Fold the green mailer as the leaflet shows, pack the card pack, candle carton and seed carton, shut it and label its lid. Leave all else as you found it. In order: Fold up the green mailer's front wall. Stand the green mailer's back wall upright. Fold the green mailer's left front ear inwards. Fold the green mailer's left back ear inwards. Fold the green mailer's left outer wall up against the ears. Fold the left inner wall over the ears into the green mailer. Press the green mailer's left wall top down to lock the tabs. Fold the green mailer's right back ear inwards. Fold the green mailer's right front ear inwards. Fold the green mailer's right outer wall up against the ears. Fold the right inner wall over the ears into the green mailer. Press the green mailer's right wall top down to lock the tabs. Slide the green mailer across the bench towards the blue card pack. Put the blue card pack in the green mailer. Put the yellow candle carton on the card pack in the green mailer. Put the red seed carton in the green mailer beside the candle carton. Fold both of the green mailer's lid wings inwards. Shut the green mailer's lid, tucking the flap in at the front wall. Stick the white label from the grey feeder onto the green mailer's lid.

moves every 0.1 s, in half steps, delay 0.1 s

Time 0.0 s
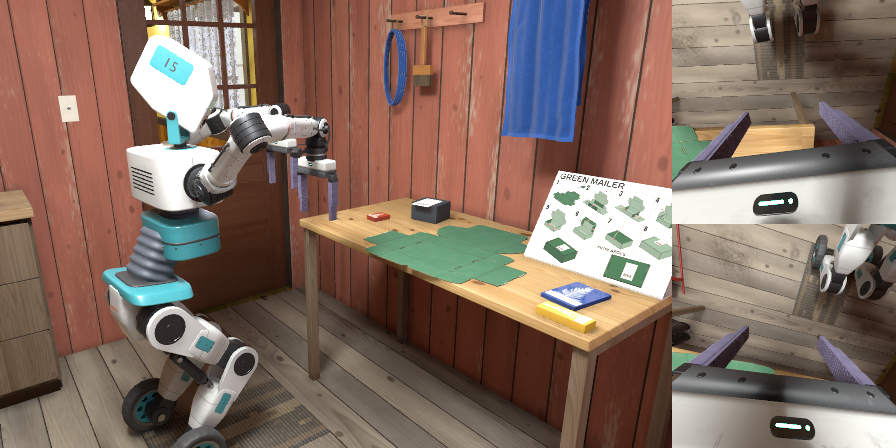C517 R485611632500600500435500576128e446539568 L450606719500600500435500576128e384549753

hold
R500494500 L500494500
R500480500e500482500 L500480500e500482500
R500464500e500464500 L500464500e500464500
R500456500e500456500 L500456500e500456500
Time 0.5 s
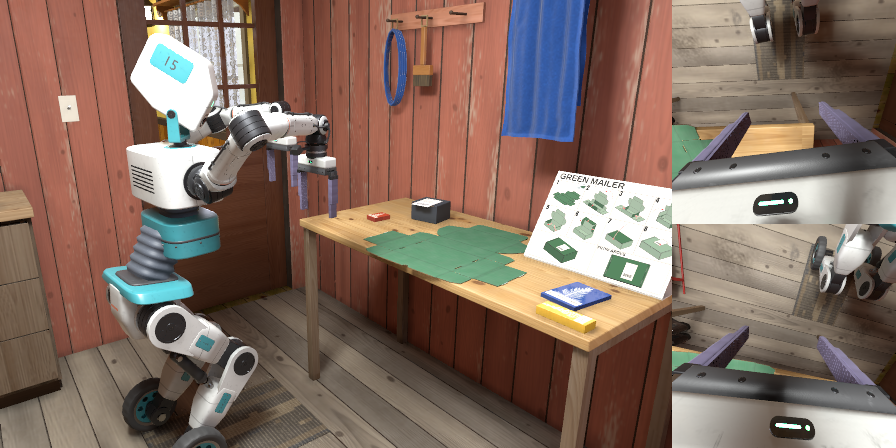C517 R485607632500600500435500576128e446535568 L450602719500600500435500576128e384545753

R500458500e500458500 L500458500e500458500
R500464500e502460501 L500466500e499460502
R500480500e502476501 L500480500e499476502
hold
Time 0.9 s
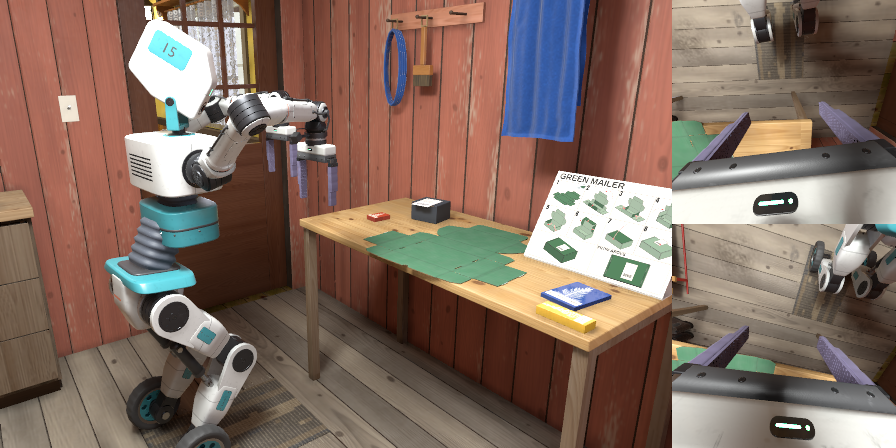C517 R485599632500600500435500576128e446527568 L450595719500600500435500576128e384538753

hold
hold
hold
L500500500
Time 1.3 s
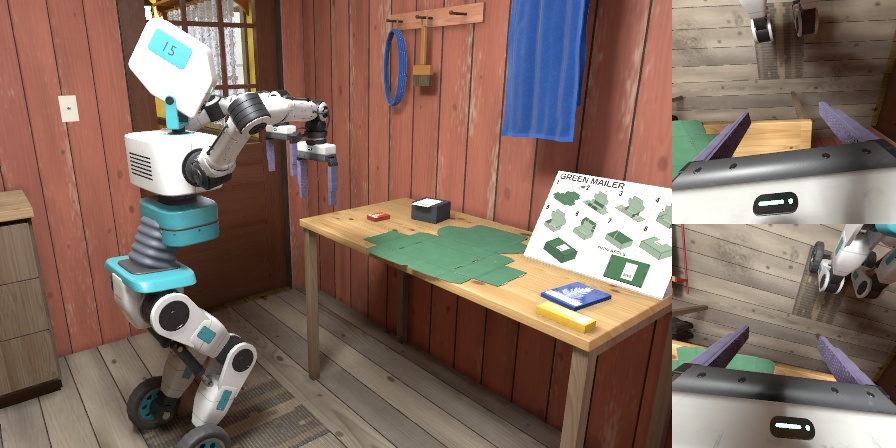C517 R485599632500600500435500576128e446528568 L450595719500600500435500576128e384538753

B500500498
B499500492
B498500484
B498500477
B497500470
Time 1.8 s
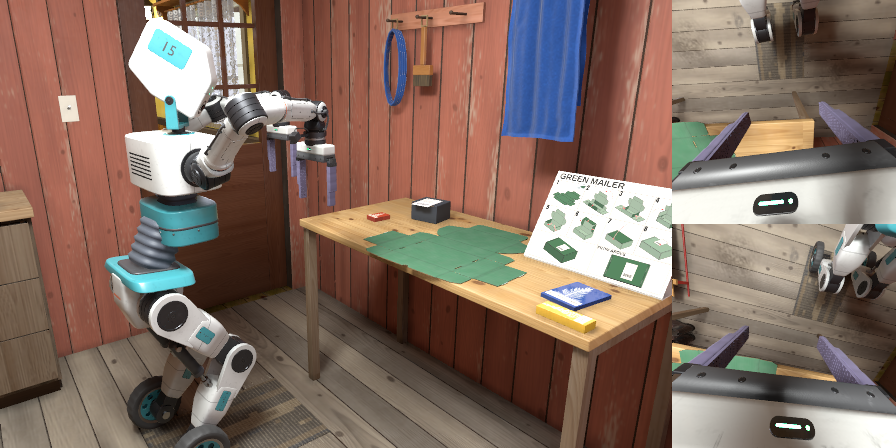C517 R483599627500600500437500578128e442528563 L452595716500600500437500578128e388538752

B497500463
R499500497 L501500498 B496500457
B495500451
B494500445
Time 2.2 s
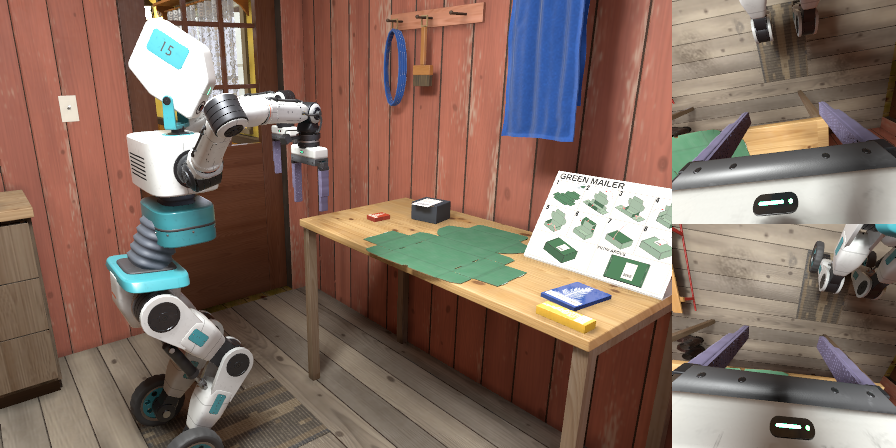C517 R478599612500600500447500585128e427528552 L457595703500600500447500585128e399538746

B494501439
B494501435
B493501431
R499500497 L501498498 B493500427
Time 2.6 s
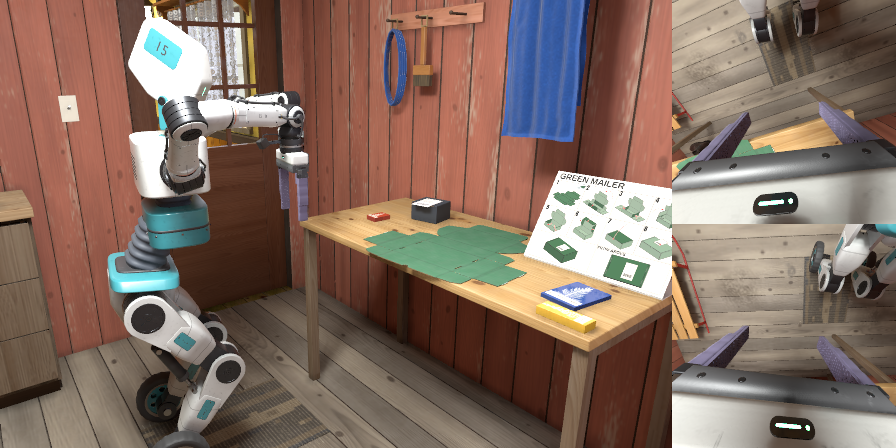C517 R465599589500600500464500593128e403528540 L462595683500600500464500593128e413538735

R499500497 B493500423
B493500420
B492501419
B492501418
